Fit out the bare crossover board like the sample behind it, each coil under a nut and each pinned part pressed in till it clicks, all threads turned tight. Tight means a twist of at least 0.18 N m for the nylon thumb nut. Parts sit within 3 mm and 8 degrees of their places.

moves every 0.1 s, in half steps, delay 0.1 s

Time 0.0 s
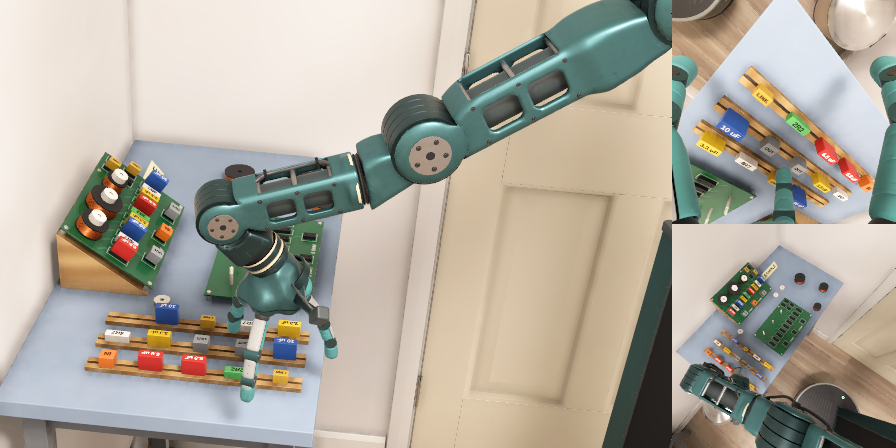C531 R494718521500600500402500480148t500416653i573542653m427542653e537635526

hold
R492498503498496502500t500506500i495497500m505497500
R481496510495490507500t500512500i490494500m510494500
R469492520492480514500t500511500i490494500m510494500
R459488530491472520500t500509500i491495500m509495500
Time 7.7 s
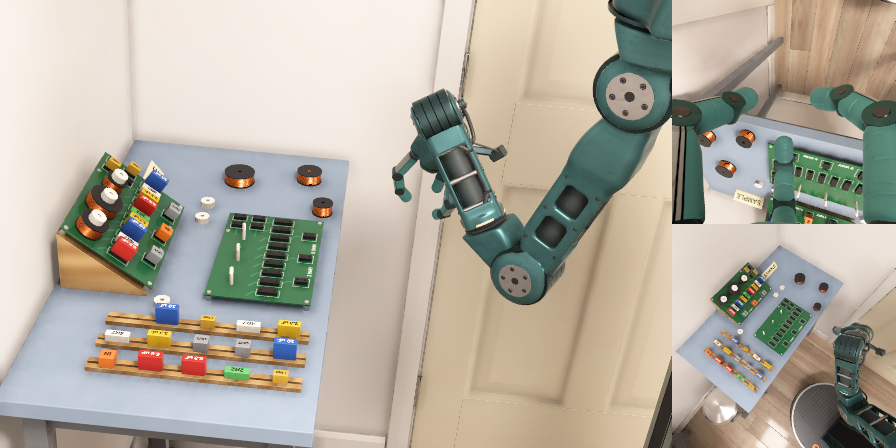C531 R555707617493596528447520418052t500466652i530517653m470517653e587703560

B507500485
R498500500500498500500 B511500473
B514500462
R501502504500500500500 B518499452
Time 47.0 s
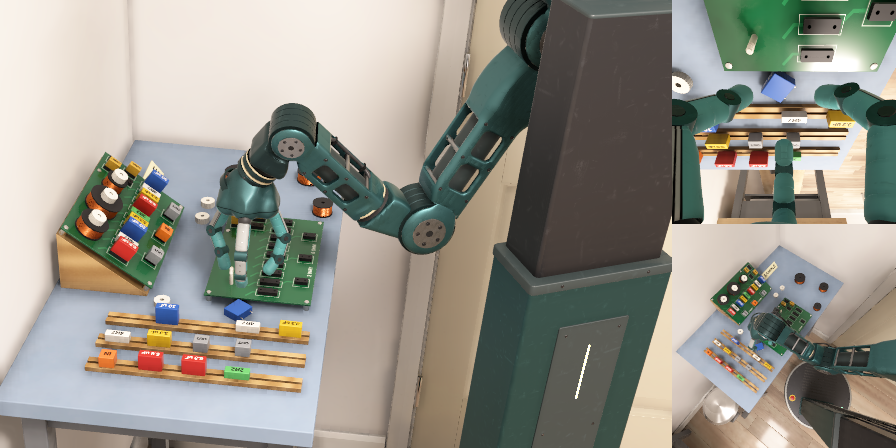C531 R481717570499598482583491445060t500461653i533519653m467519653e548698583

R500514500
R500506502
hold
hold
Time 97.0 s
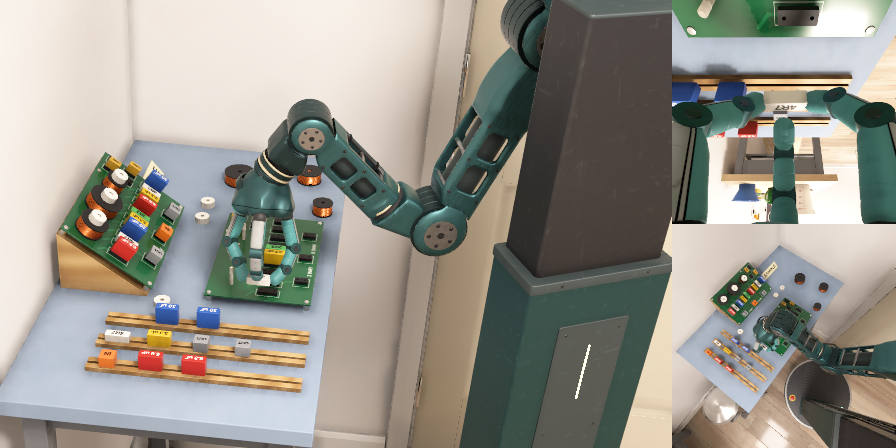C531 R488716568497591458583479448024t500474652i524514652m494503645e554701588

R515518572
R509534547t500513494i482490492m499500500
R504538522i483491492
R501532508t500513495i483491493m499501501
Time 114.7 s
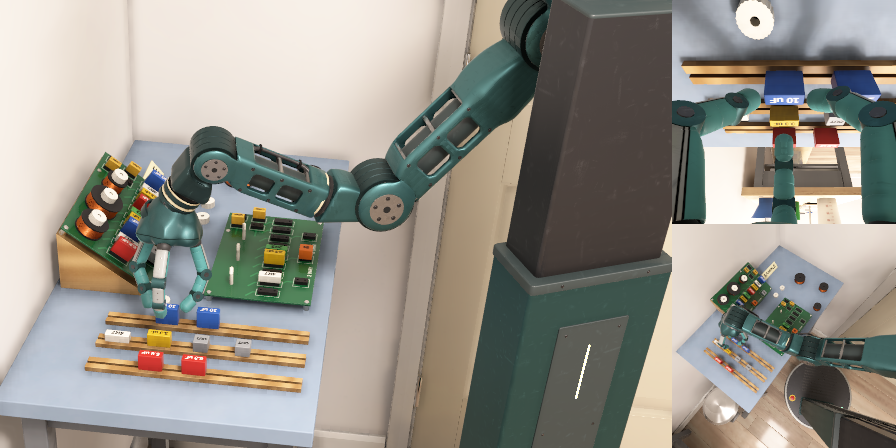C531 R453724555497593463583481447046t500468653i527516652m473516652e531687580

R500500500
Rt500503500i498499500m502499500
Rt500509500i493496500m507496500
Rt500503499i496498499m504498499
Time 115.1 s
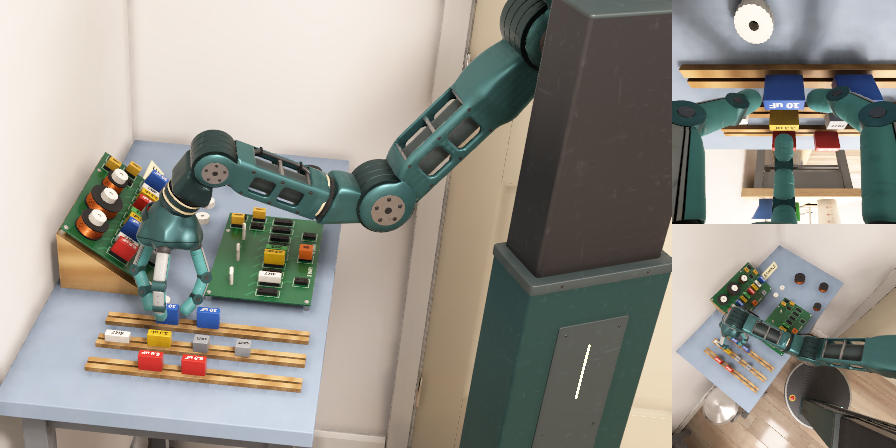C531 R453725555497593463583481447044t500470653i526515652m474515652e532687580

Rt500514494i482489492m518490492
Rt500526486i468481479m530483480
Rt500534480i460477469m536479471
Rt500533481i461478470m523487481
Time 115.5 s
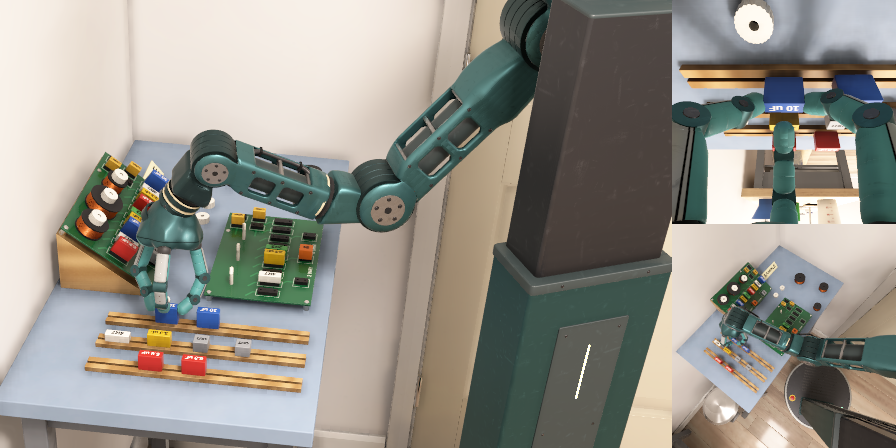C531 R453725555497593463583481447019t500475651i522513651m497502641e532687580

R500500502t500533481i460477470m508495497
Rm496502509
hold
R500496500m498501503
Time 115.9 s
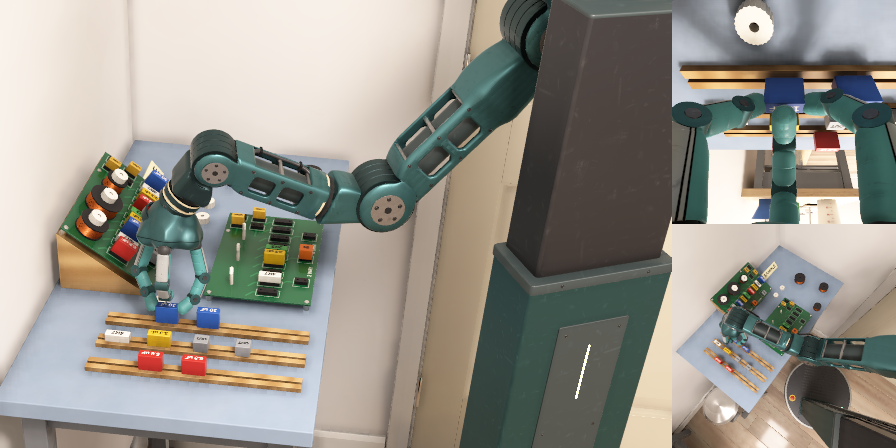C531 R453725555497593463583481447024t500475652i522513651m510494634e532687581

R500490500t500530484i465480476m498501501
R500486500t500529484
R500488500t500533481i462478472m502499498
R500490500t500528485i467481479m498501502
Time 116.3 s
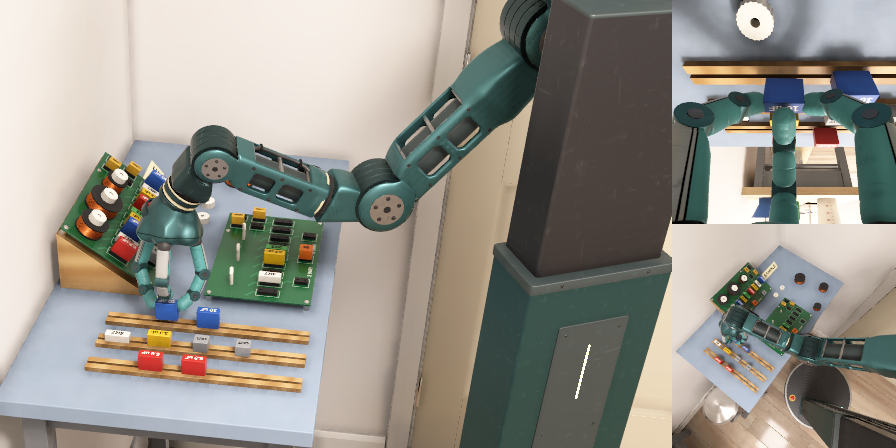C531 R454723555497593463583481447023t500475652i522512651m508496636e531687581

Rt500522489i474484485m492505506
Rt500516493i481488491m485509511
Rt500514493i483490492m486508509
Rt500516492i480488490m494504503
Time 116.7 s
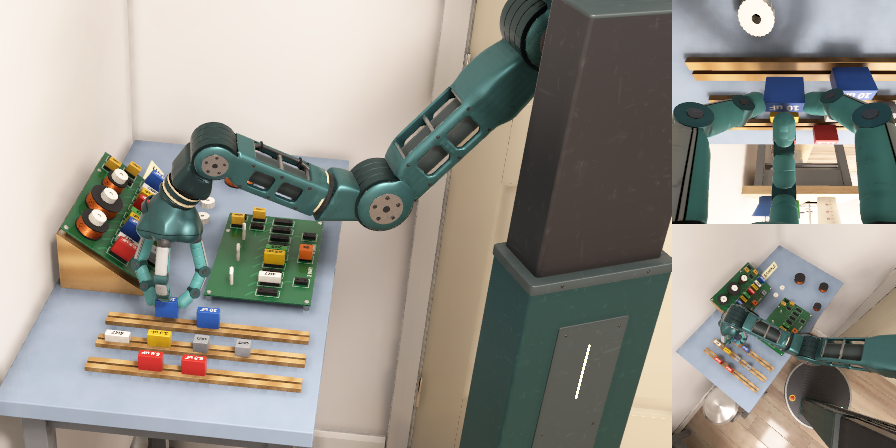C531 R453722555497593463583481447019t500475653i522513652m499501643e531686580

R500496500t500523488i473484484m506497494
R500482500t500528485i467480478m514492488
R503464504t500532482i462478472m516491486
R512452520t500533481i461477470m511493491
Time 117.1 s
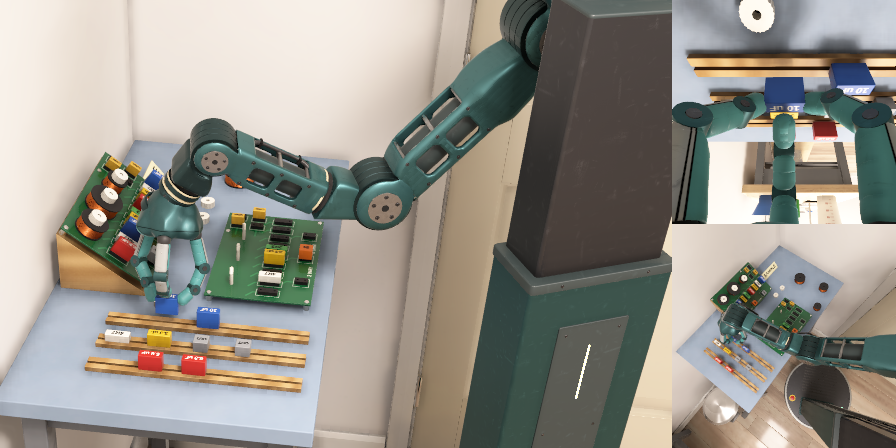C531 R454720555497593463583481447020t500475652i522513652m504498637e531686580

R522452541m504498499
R535470569t500531482i462478472m498501504
R547490589t500529484i463478474m495503506
R553500600t500528485i465479476
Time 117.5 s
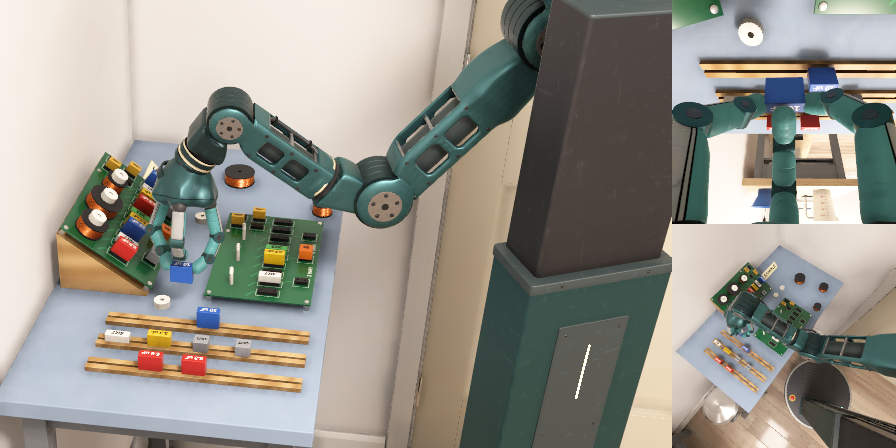C531 R459712566497593463583482447024t500476651i522513652m509495634e531687584

R555500600t500527485i466480477
R555500598t500526486i467480478m498501501
R552500596i467481478
R551500598
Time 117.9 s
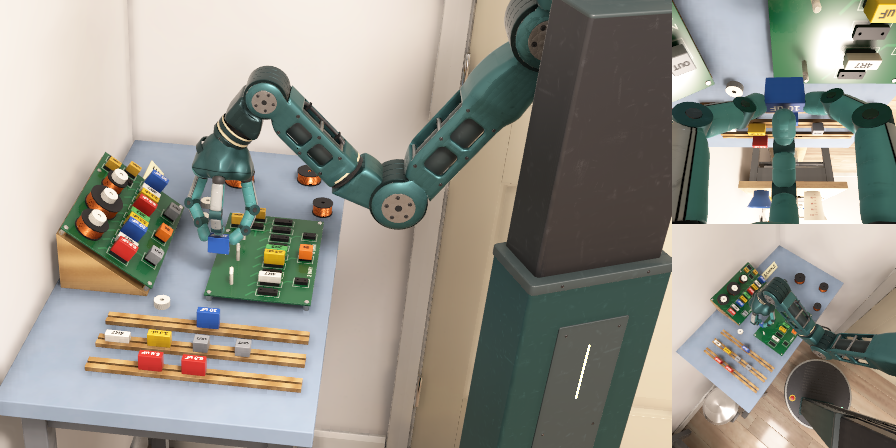C531 R471711587496593463583482447021t500476651i522513652m506497637e540694594

R553500598
R553500598t500527486i466480477m501500499
R553500598
R553500598
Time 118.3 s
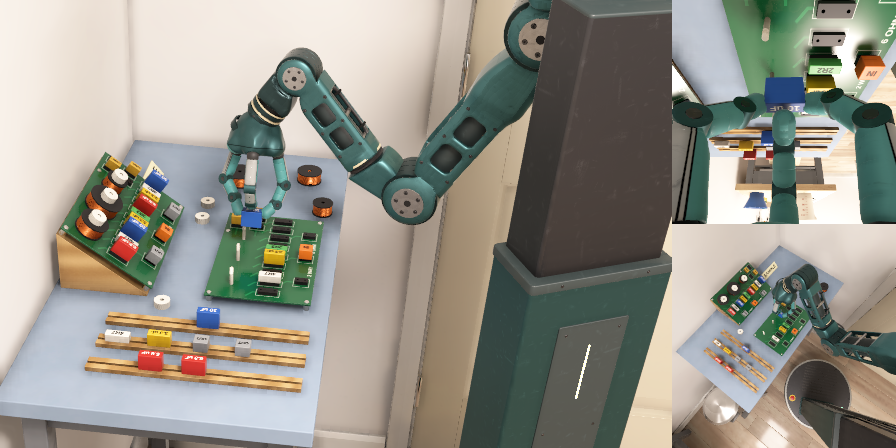C531 R483711608496593463583482447021t500476651i522513652m505497637e547697604

R550504594
R541516578
R531530555
R516536530
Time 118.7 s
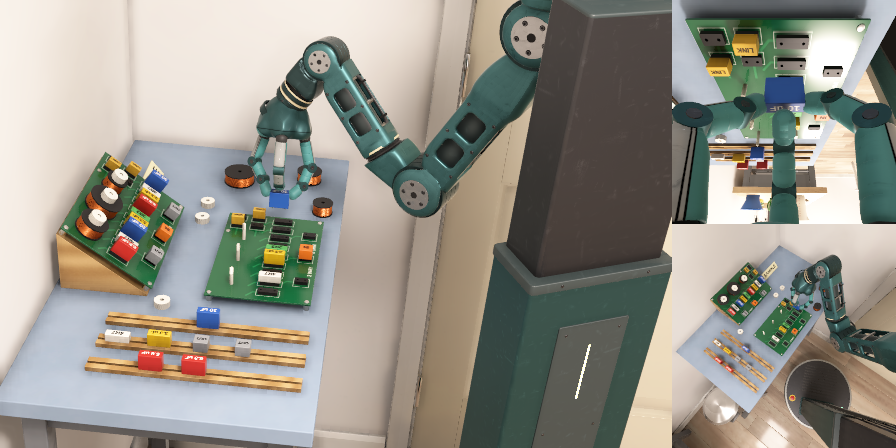C531 R493714627497593462583481447021t500476651i522513652m506497637e553698611

R504534509
R500520500
hold
hold
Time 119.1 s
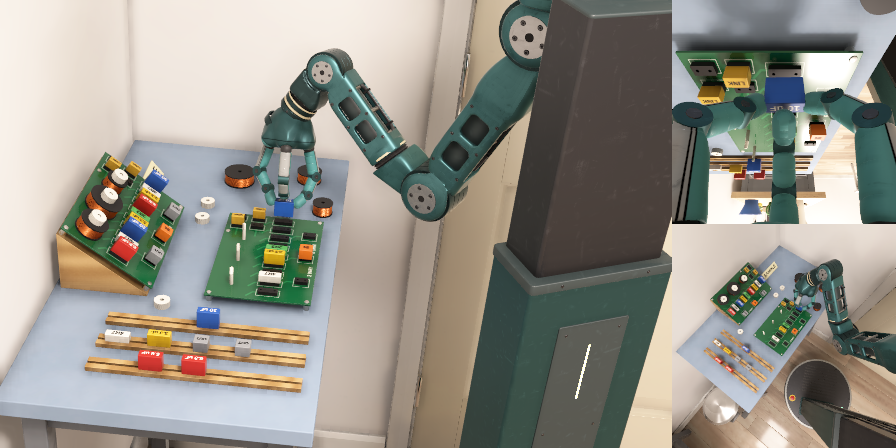C531 R495720629497593462583481447021t500476651i522513652m506497637e557699611

hold
R500502500
R500506500
R500510500
R502512500
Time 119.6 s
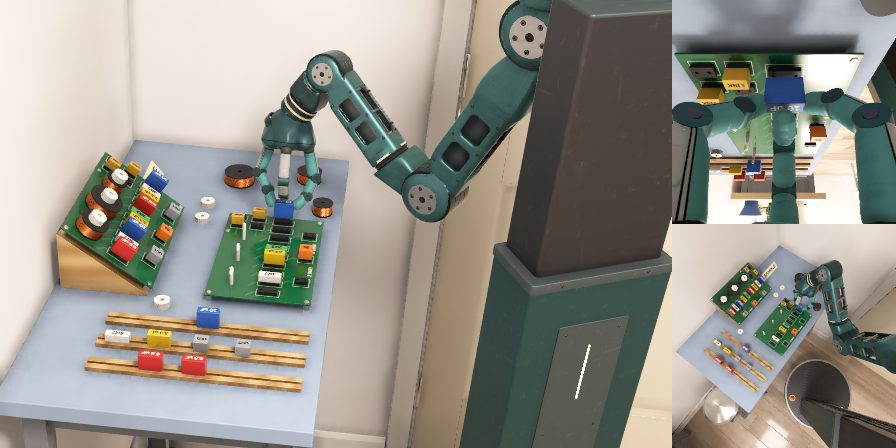C531 R495720629497593463583481447021t500476651i522513652m506497637e557700611

R502514500
R502520500
R502526498
R502532498
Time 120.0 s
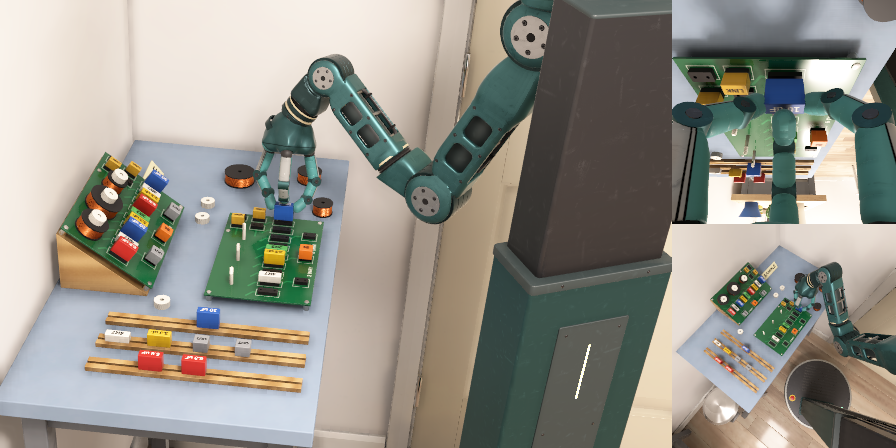C531 R495722629496593463583482447021t500476651i522513651m506497637e558700610

R502532498t500528485i465480476m501499499
R502526498t500529484i464479475m502499498
R500516498t500530483i463479474m503498497
R500504500t500531483i462478473
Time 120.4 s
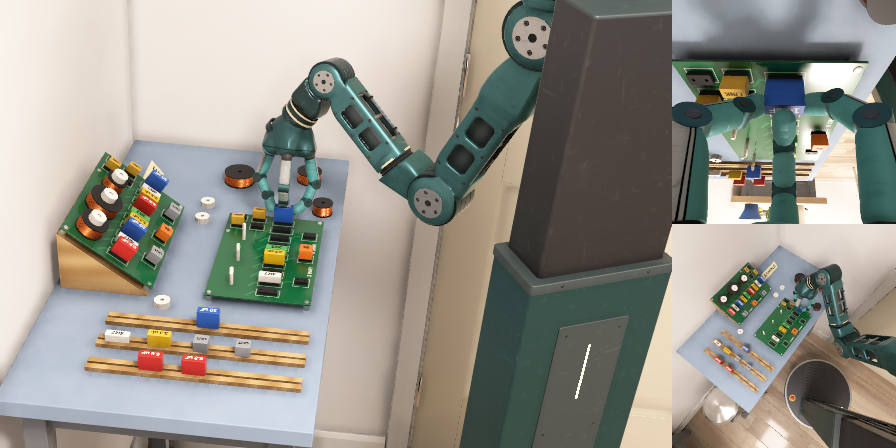C531 R495723629496593464583483447022t500476651i522513651m507496636e558700610

R500498500t500532482i462478472m502499498
R500496500m501499500
R500494500m500500501
Rt500531483i462478472
R500496500
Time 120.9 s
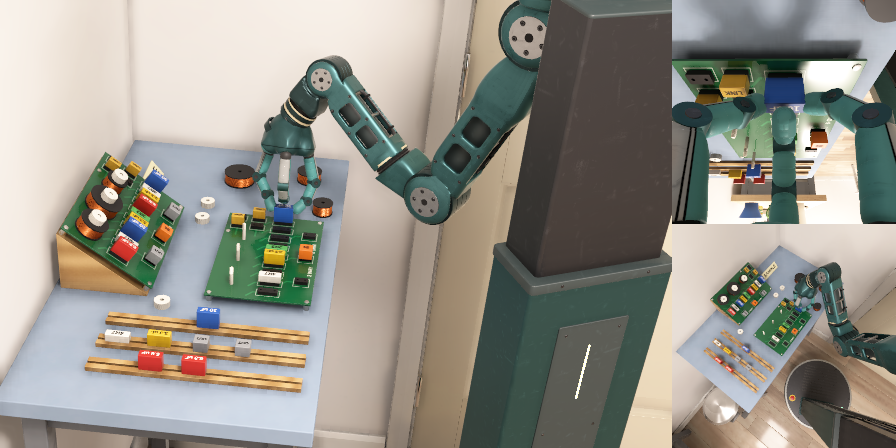C531 R495722629497593463583481447024t500476651i522513651m509495635e558700610

Rt500530484i463479474m499501501
Rt500523489i471483483
R500498500t500508497i489494496m499500500
R500500500t500499500i500500501
Rt500499500i501500500
R500500500t500499499i501501499m498501500
Rt500499499i501501499m498501501
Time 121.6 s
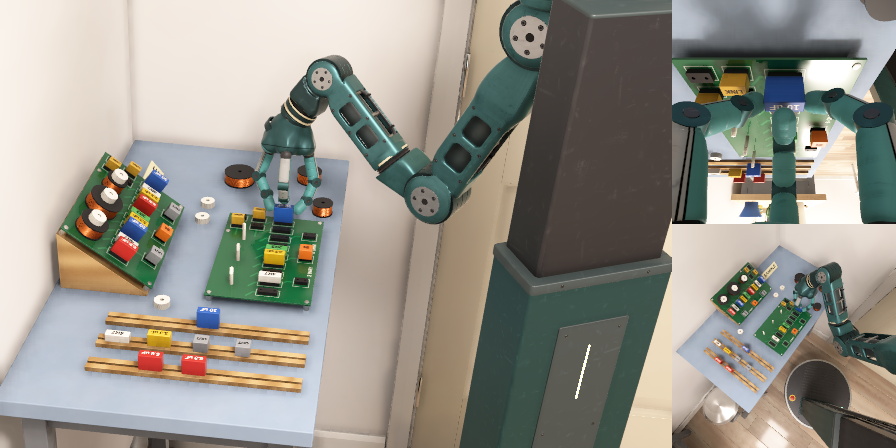C531 R495722629497593463583481447026t500473652i524514653m508495635e558700610

Rt500495500i504502500m489506507
R500498502t500493501i505503500m477513513
R500494502t500495501i505503501m473515514
R500480500t500499500i502501500m477513510
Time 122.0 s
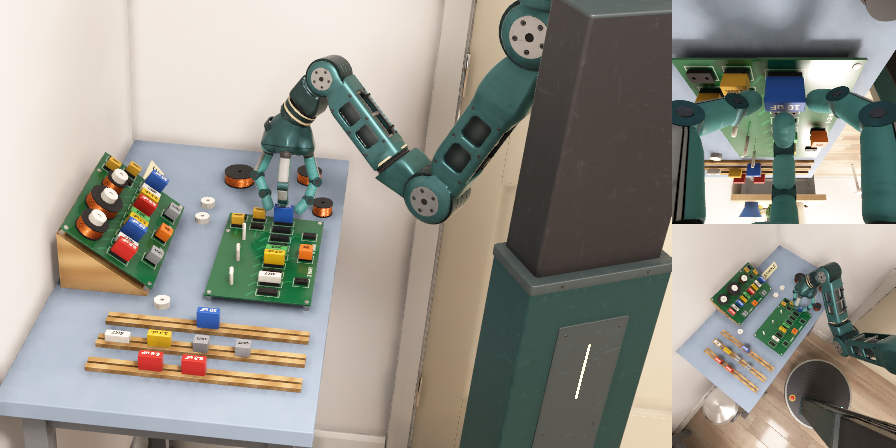C531 R494722629497593463583481447027t500468652i527516652m498501641e558700610

R499468494t500502500i498499500m489506506
R490468467t500504500i496498500
R482476436t500504500i496498500
R475490411t500504500i496498500
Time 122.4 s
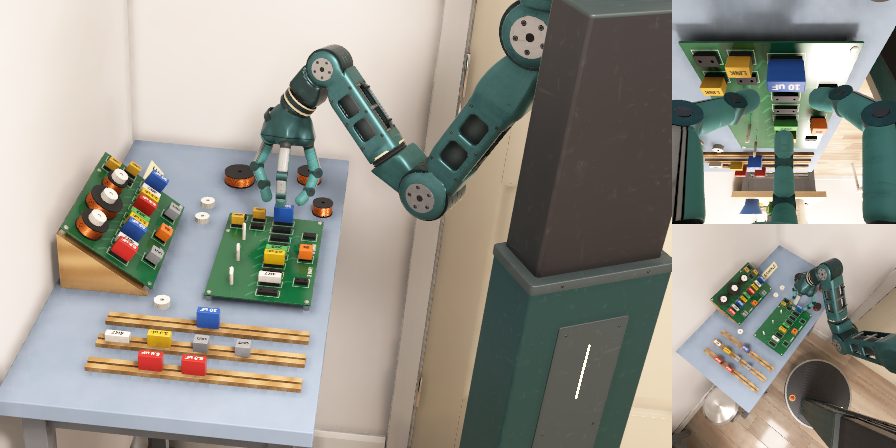C531 R494717626497593463583482447043t500468652i528516652m478513652e555699611

R471500398t500504500i496498500
R470506392t500504500i496498500
R470506392t500506498i492495497m509495496
R470506394t500501500i499499500m501500500
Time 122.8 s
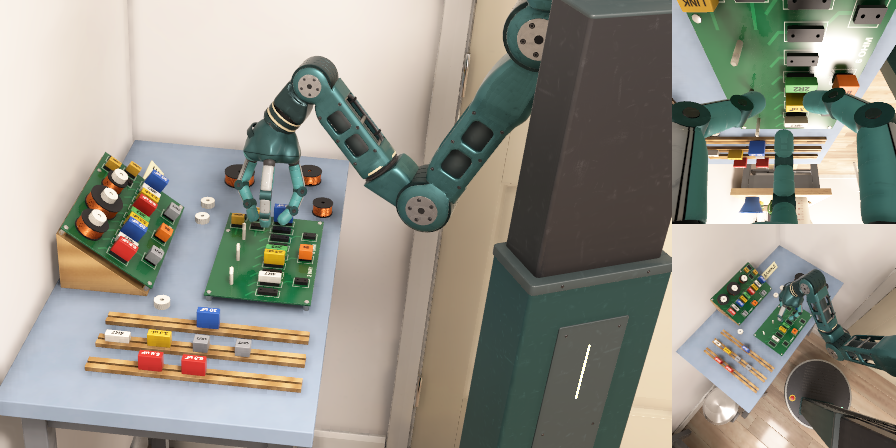C531 R487716605497593463583481447036t500474652i524514652m478513652e553700602

R470504394t500505498i493496497m507496497
R468504394t500510496i487492494m512493494
R468504392t500499501i502501501m497502501
R470506394
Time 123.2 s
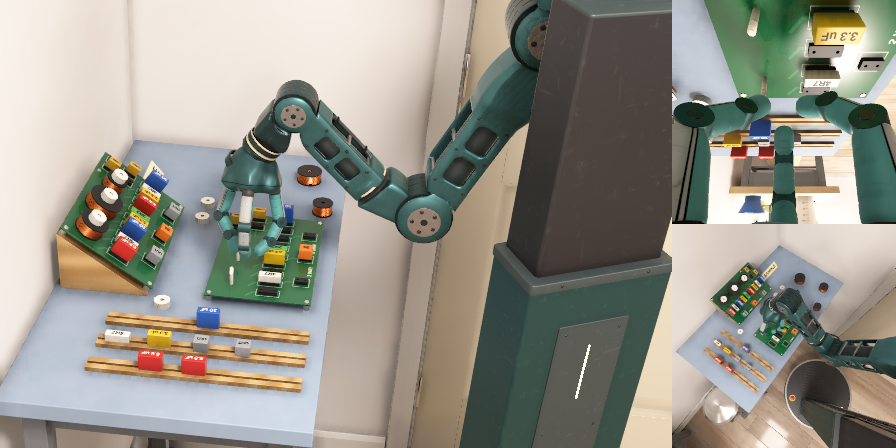C531 R480717582497593463583481447020t500480650i515509649m486508649e550699593

R470506394
R470506394t500497501m495503502
R470504396
R474504405
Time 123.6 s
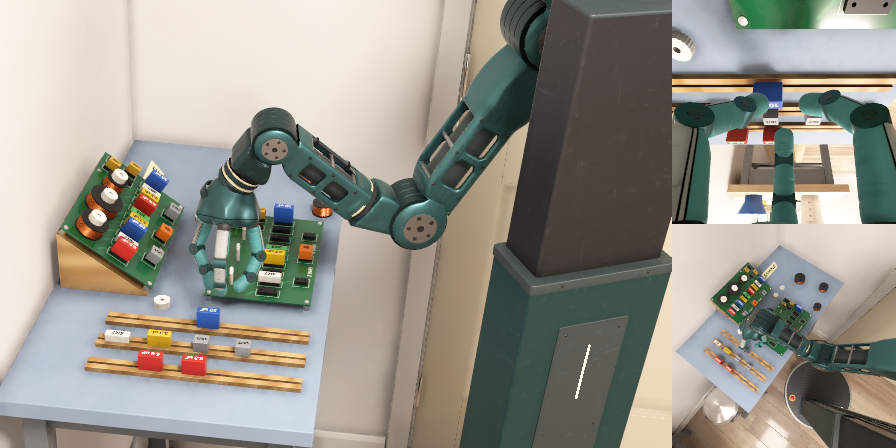C531 R474718559497593463583481447032t500476652i521512652m479512652e545696583

R477504419
R484510446
R493514471
R498510490
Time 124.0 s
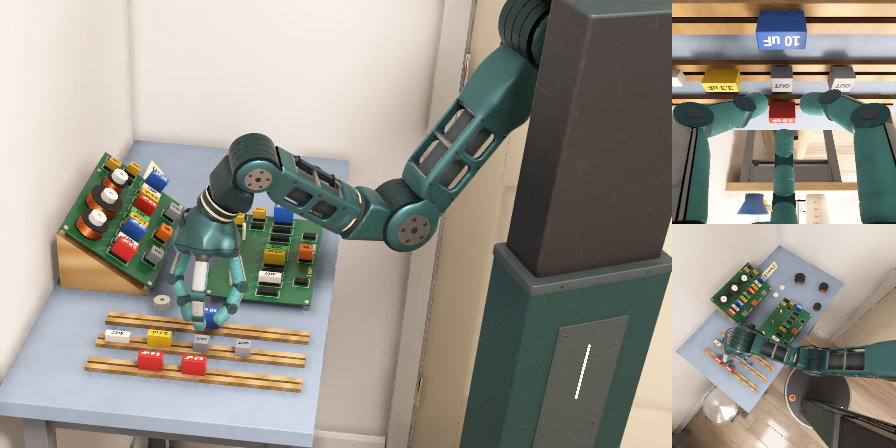C531 R468720542497593463583481447033t500475652i521512652m478513652e540692575

hold
hold
hold
R500514500
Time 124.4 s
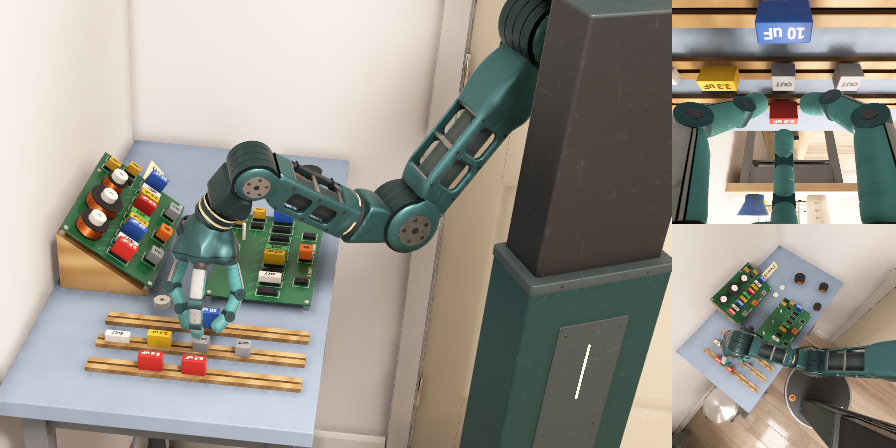C531 R468721540497593463583481447033t500475652i521512652m478513652e540692575

R500528500
R500534500
R498528502500502500500
R500518502
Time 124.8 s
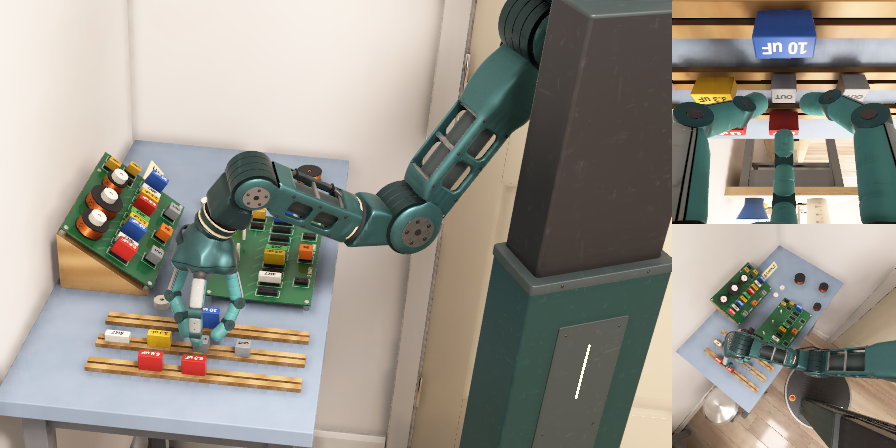C531 R468726540497593463583481447033t500475652i521512652m478513652e542693575

hold
R500500500
Rt500502500i499499500m502499500
Rt500508500i494496500m507496500
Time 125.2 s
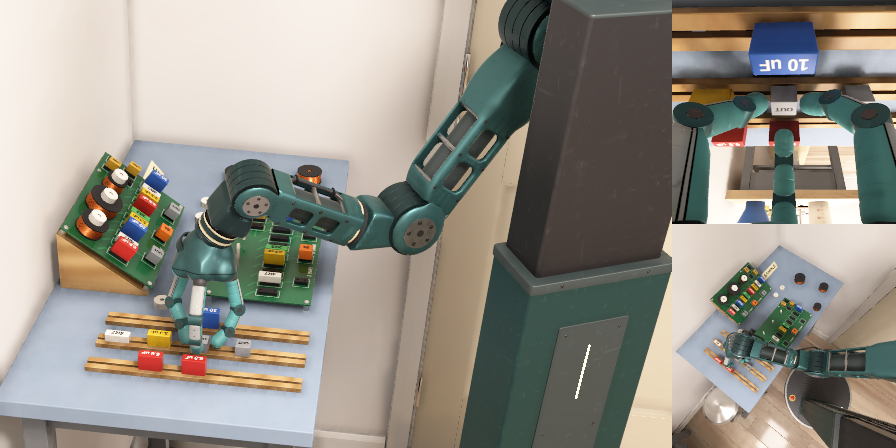C531 R468728540497593463582481446033t500475652i521512652m478513652e542693575

Rt500502500i499499500m502499500
Rt500504499i494497498m506496498
Rt500506497i491495496m508495496
hold
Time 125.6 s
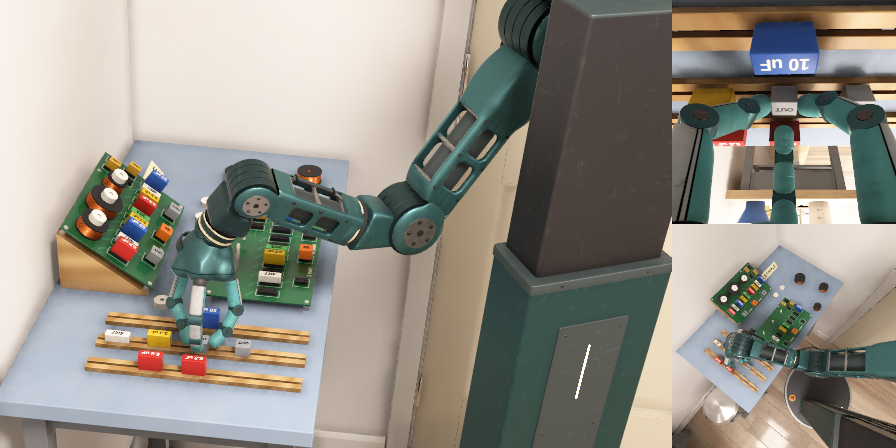C531 R468728541497593463582481446024t500479652i518510652m484509652e542693575

Rt500507497m506497497
hold
R500500502
R500498502t500506498
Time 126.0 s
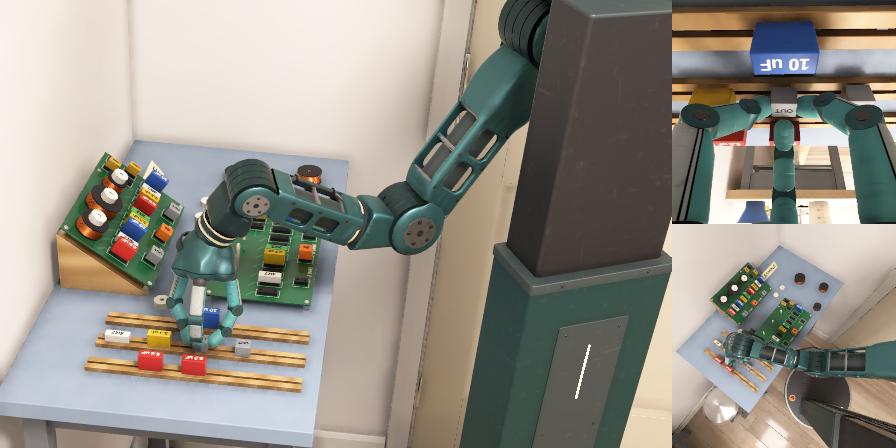C531 R468728541497593463582481446017t500480652i517510651m491505648e542693575

R500496500
R500492500
R500488500
R500488500
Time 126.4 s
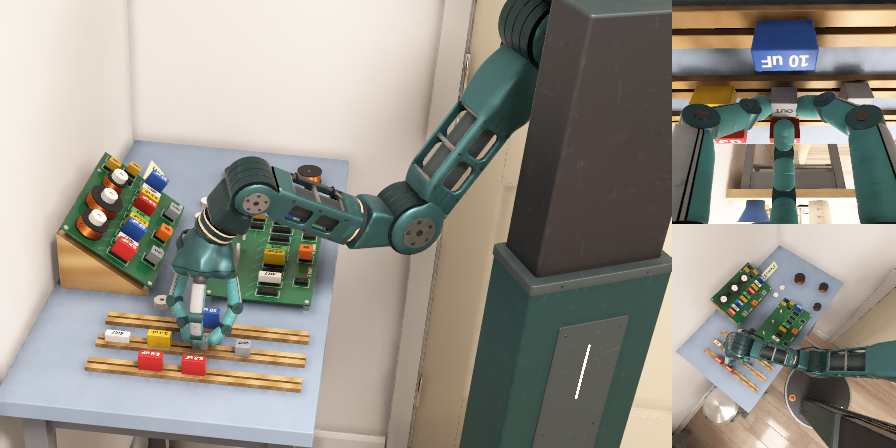C531 R468727541497593463582481446017t500480652i517510651m491505648e542693575

R500490500
hold
hold
hold
R500482500
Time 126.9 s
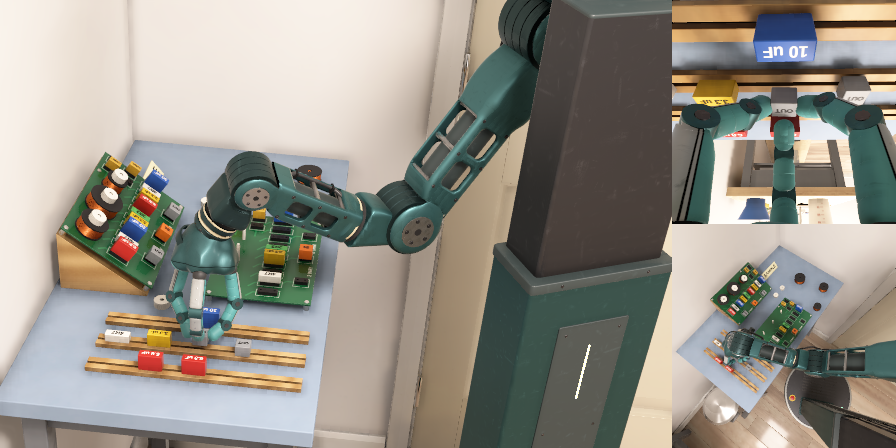C531 R468725541497593463582481446017t500480652i517510651m491505648e541693575

R503464504
R513452516
R526452532
R545468555
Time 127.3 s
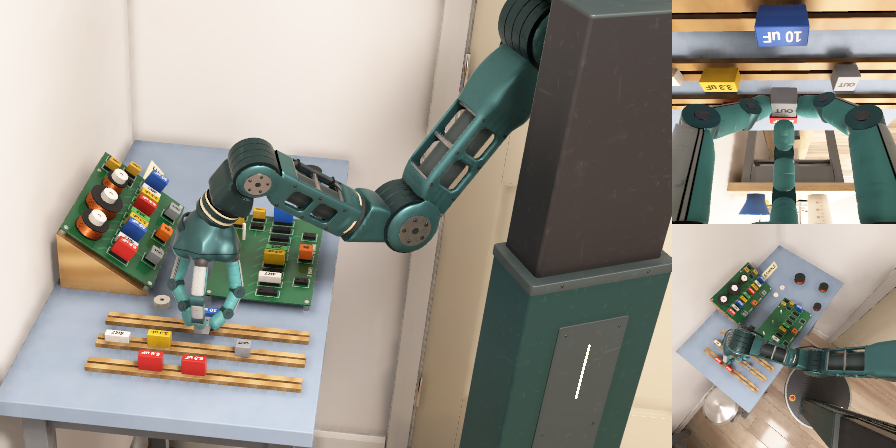C531 R469719542496593463582482446017t500480652i517510651m491505648e540692575

R559488575
R566500583500498498500
R569502585
R568502583
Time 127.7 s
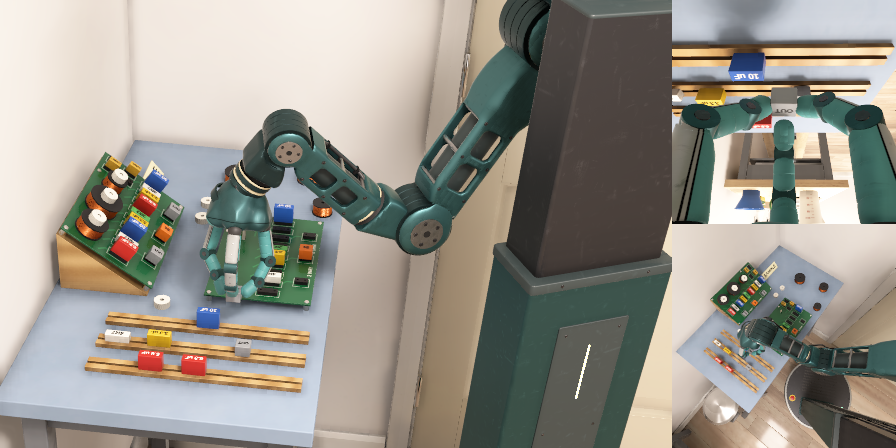C531 R481715556496593463582482446017t500480652i517510651m491505648e548697582

R566500583
R566500583
R564504580i494495497
R551518564i494495497
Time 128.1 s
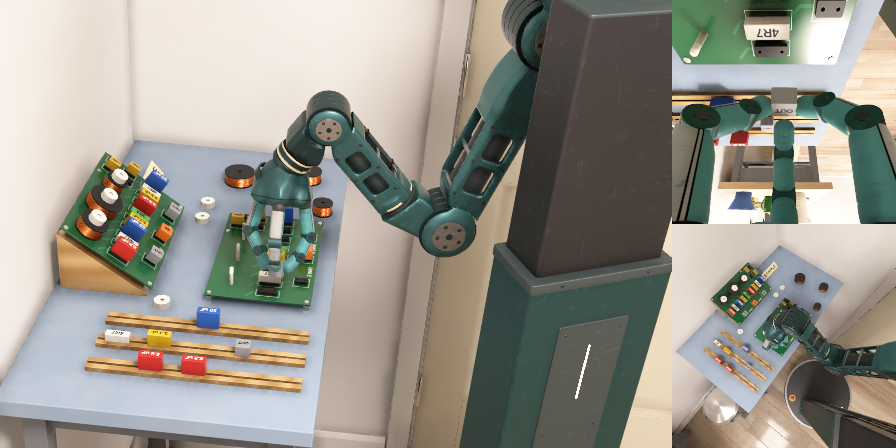C531 R495715574497593462583481447017t500480652i517510651m491505648e560703590

R534532542i494495497
R518536521i494495497
R505532507i494495497
R500520500i494495497
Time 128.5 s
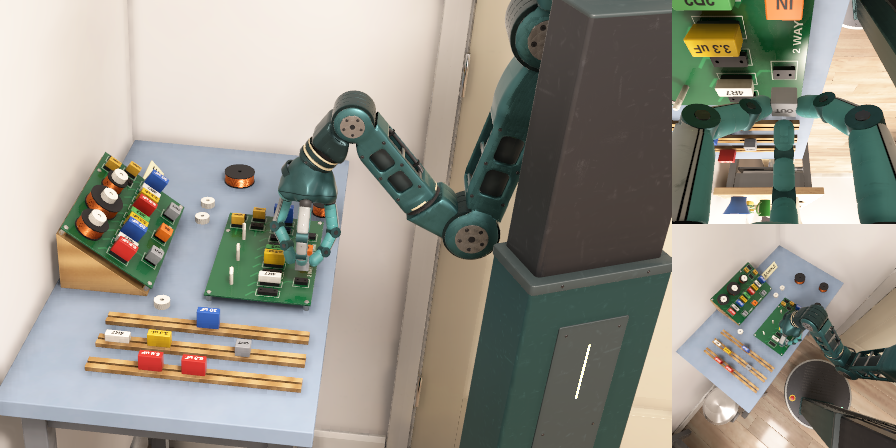C531 R504720584497593462583481447017t500480652i517510651m491505648e571705593

Ri494495497
Ri494495497
Ri494495497
R498500500i494494497
R498502500i494494497
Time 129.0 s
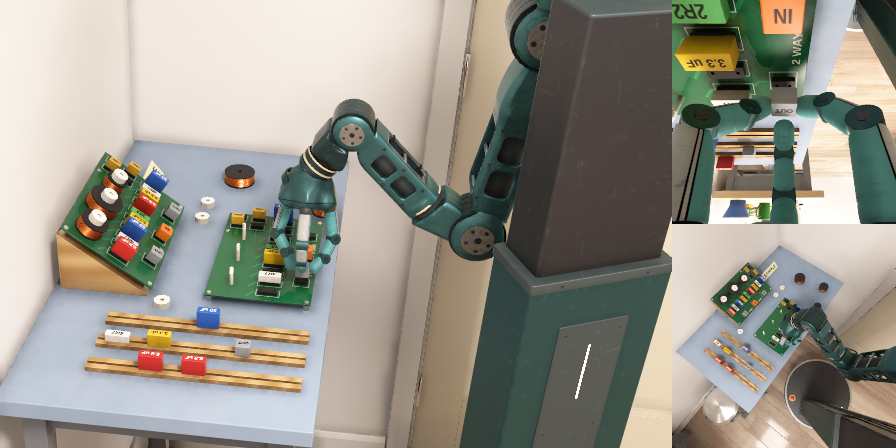C531 R504723584497593463583481447017t500480652i517510651m491505648e573706593

R500506500i494494497
R502508500i494494497
R500506500i494494497
R500506500i494494497
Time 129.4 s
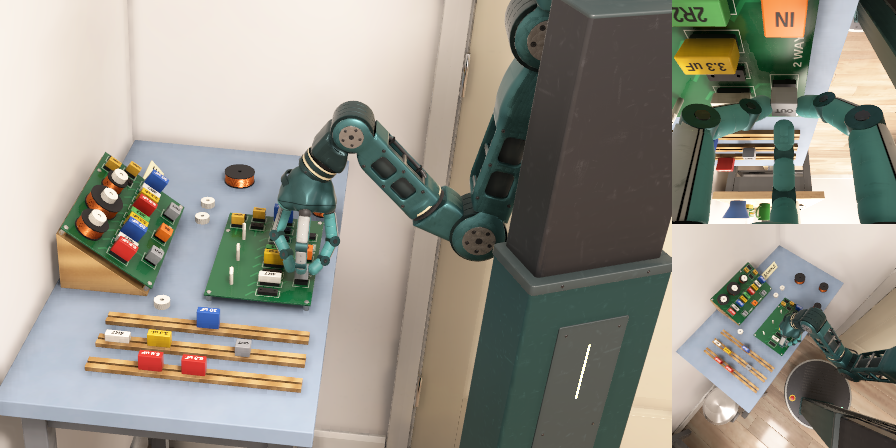C531 R504724584497593463583481447017t500480652i517510652m491505648e573706593

R500506500i494494497
Ri494494497
Ri494494497
Ri494494497
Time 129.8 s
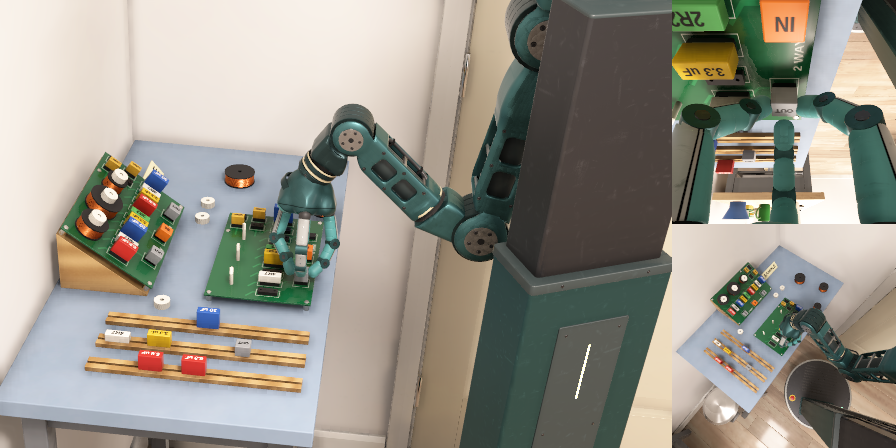C531 R504725584497593463583481447017t500480652i517510652m491505648e574706593

Ri494494497
Rt500510496i490492495m504498498
Rt500520489i477485485m516491489
R500502500t500530481i465478472m527485477
R500504500t500532479i463477468m524486478
R502506500t500529481i465478471m521488481
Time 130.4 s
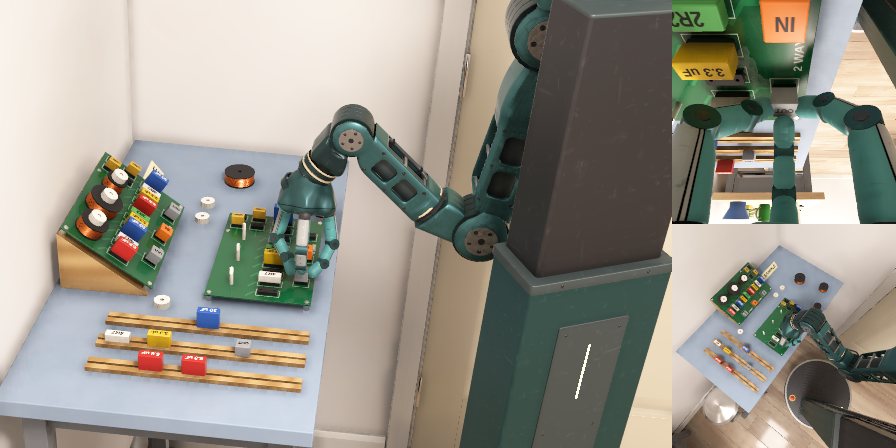C531 R504725584497593463583481447011t500482651i516509651m496502645e574706593

R502508502t500524487i471481479m515491488
R502512502t500525485i470480477m517490486
R502520500t500528483i466478473m520488482
R502528500t500531480i463477468m524486478
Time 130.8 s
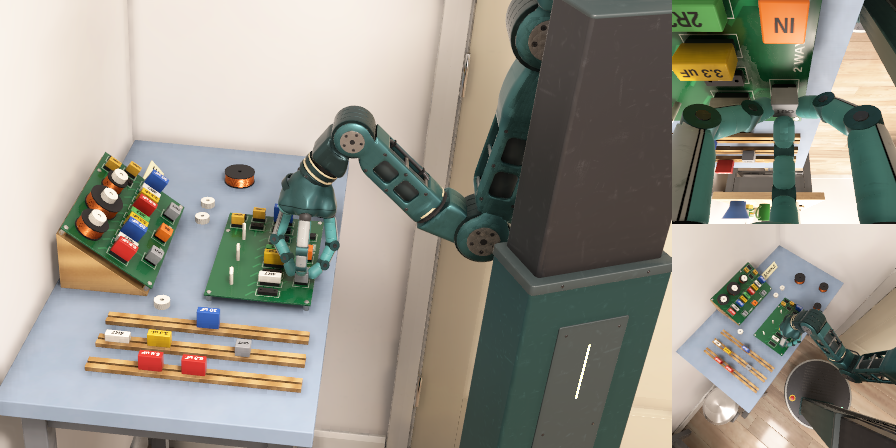C531 R504726584496593462583482447011t500482651i516509651m496502645e575706593

R502528502i462478467
hold
R500518502t500530480
R500508502
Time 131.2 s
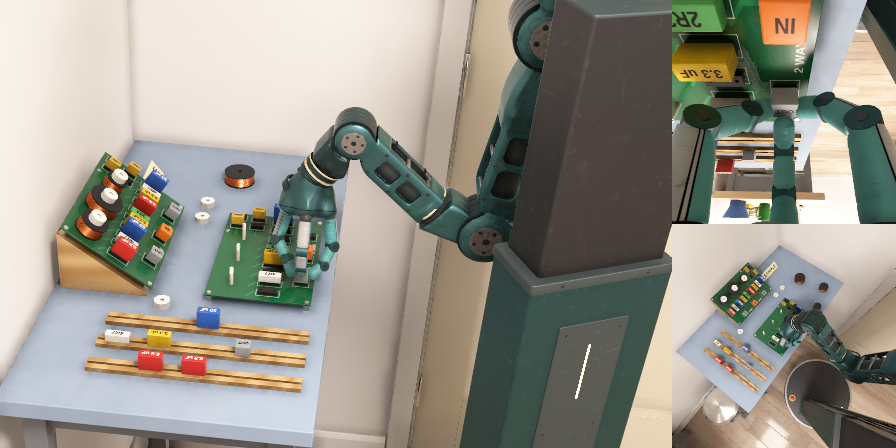C531 R504726584496593462583482447011t500482651i516509651m496502645e575706593

R500502502
R500496502
hold
hold
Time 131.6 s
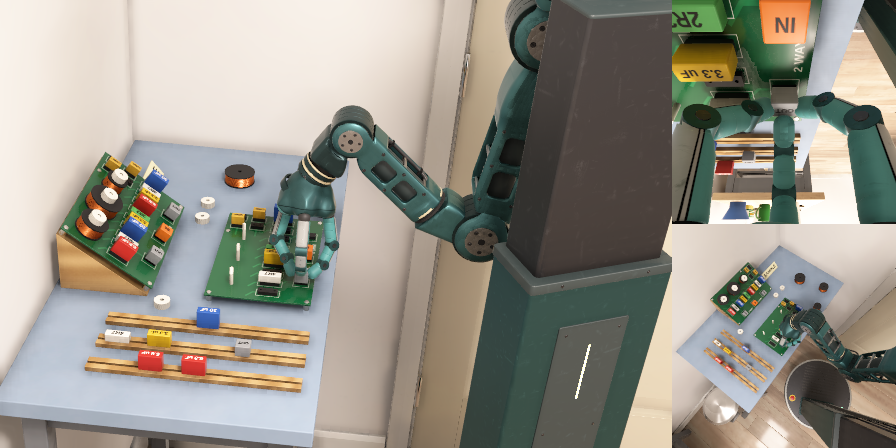C531 R504725584498593462582481447010t500482651i516509651m497502645e574706593

R500498502t500524486i470482478m518489484
R500500502t500509496i488493494m507496495
Rt500499500i500500501m499500500
Rt500499500i501500500m499501500
R500500502t500499499i501501499m498501500
R500498502t500499499i501501499m497501500
Rt500498499i502501499
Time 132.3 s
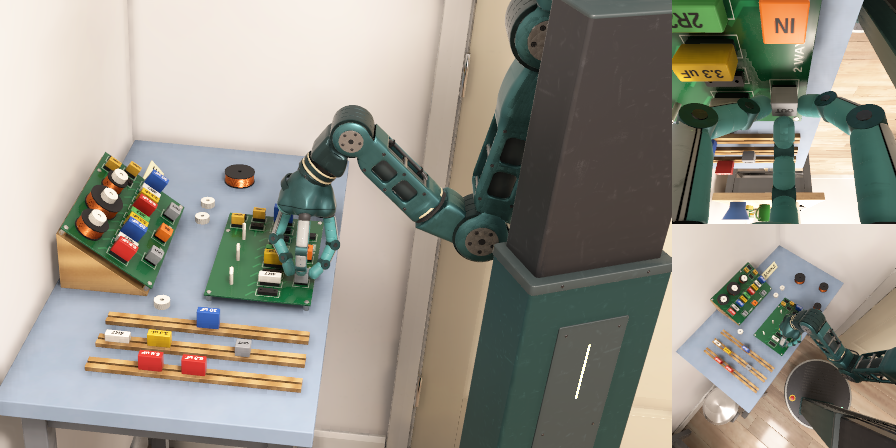C531 R504725584497593463583481447015t500479651i519511652m495503645e574706593

R500496502
R500482500t500499500
R498468498t500496501i503502501m492505503
R490454490t500491501i507504501m484510505
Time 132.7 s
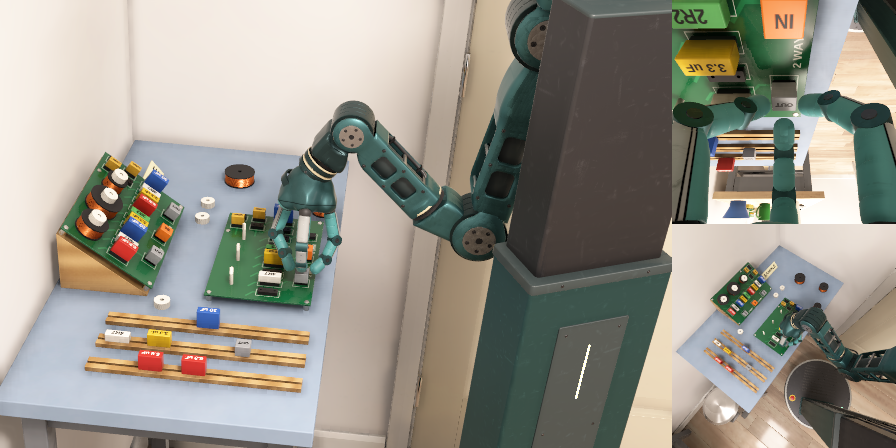C531 R504723585497593463582481447019t500478650i520512651m493504646e573706593

R478452478t500492501m483510505
R455470457t500495501i505503501m487508504
R434492441t500498501m492505503
R426504432
